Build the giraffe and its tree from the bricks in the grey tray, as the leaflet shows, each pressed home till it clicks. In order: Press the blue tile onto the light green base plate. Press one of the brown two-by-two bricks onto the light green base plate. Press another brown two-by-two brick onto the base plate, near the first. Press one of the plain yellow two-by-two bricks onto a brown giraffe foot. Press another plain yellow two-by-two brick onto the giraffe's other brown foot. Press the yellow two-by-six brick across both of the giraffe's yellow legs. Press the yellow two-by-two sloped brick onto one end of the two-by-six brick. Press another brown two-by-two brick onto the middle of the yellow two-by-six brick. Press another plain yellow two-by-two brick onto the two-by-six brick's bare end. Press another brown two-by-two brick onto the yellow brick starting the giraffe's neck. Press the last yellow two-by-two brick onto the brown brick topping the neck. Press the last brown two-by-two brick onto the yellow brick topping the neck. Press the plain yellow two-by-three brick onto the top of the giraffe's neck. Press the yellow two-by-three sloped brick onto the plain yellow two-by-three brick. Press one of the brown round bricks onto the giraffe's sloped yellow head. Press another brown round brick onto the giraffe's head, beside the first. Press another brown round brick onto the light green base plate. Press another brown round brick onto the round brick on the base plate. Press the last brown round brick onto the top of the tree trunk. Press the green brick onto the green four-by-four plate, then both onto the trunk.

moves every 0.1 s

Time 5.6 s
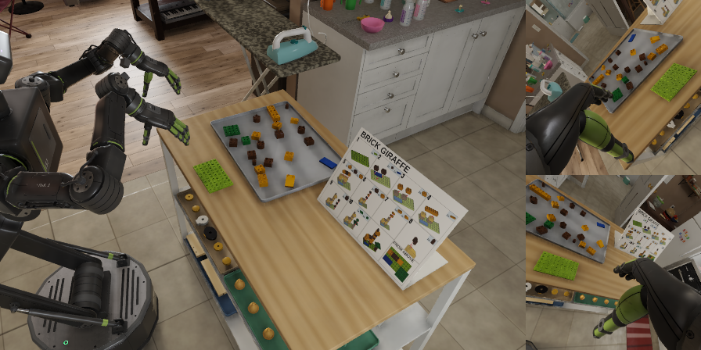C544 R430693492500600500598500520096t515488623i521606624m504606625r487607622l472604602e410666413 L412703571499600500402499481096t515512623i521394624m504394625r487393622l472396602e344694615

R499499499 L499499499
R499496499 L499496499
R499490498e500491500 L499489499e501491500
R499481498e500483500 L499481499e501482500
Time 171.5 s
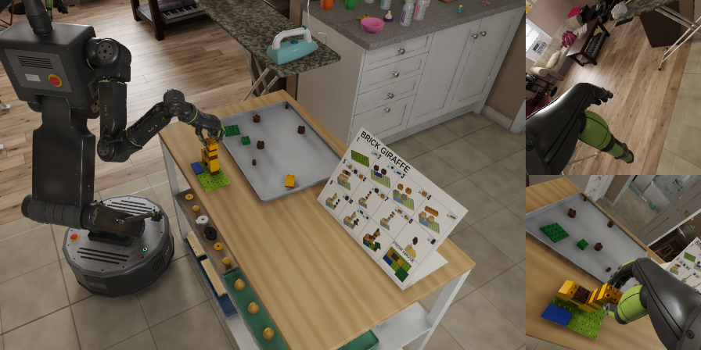C544 R456729538500600501589499545025t514527624i524567625m506568625r490542556l478542551e377726522 L278686700500600500480500402096t515512623i521394624m504394625r487393622l472396602e212678655

R500509500
R500511500
R500510500
hold
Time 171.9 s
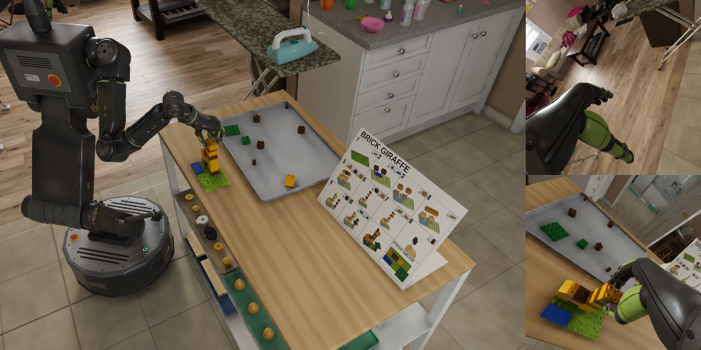C544 R456730538502600501589498545025t514527624i524567625m506568624r490542556l478542551e376727522 L278687700500600500480500402096t515512623i521394624m504394625r487393622l472396602e212678655

hold
R500506500t503523493i499489497m500489496r500501500
R500503500t501508498i499496499m500496499r500501500
R500501500t500499500i500501500m500501500r500499500
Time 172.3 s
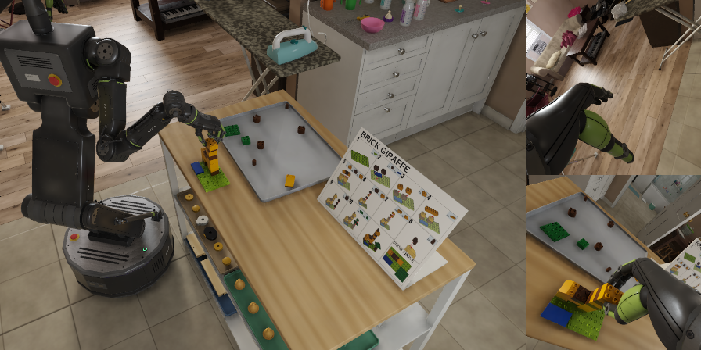C544 R456730538501600501589499545027t514526624i524568625m506568624r490543556l478542551e376726522 L278687700500600500480500402096t515512623i521394624m504394625r487393622l472396602e212678655

R500499500t500497500i500503500m500503500r500499500
R500499500t500496500i500505500m500505500
R500496501t500492500i500507500m500507500r500499504l500498503
R501484502t501494500i500504500m500504500l500499503
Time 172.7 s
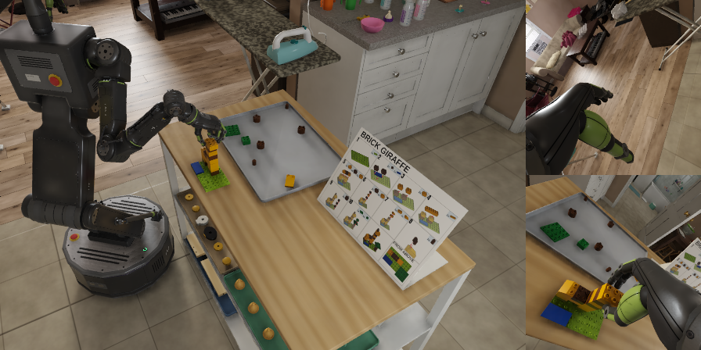C544 R456729538501600501589499545037t514522624i524573625m506574625r490541557l478542552e376726522 L278686700500600500480500402096t515512623i521394624m504394625r487393622l472396602e212678655

R505471504m500501501r500499507l501498505
R517463513t501499501l501499502e535483488
R530461522501501500500i500501501m500500501r500500504l500500502
R541463530500505500500m500501500r500500502l500500502
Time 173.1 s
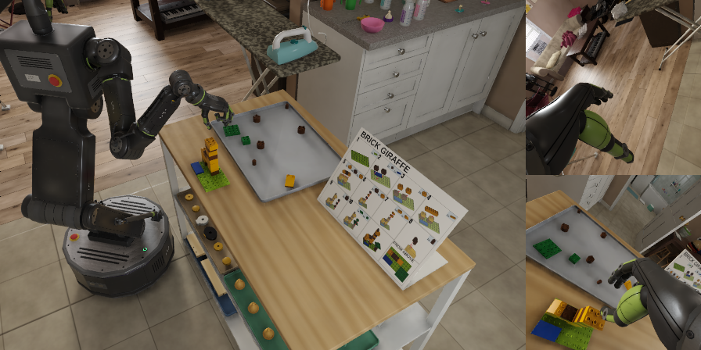C544 R465713544501600501590499544043t515518625i524576626m506575626r490540564l478540556e391718517 L278686700500600500480500402096t515512623i521394624m504394625r487393622l472396602e212678655

R546467534500510500500r500500502
R548469536500517500500
R550472536500523500500r500500501l500500502
R553481533499525499500
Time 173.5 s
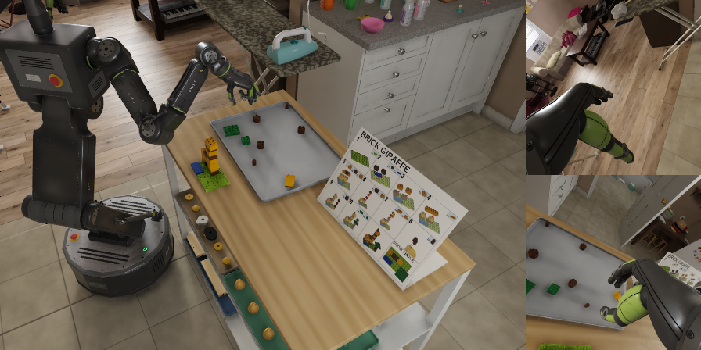C544 R487700559500600501598500517043t515518625i524576626m506576625r490540566l478540558e417705520 L279686700500600500480500402096t515512623i521394624m504394625r487393622l472396602e212678655

R555494528499525499500l501500501
R554514519500521499500
R550533508500517499500l501499501e519504523
R541547496499512499500
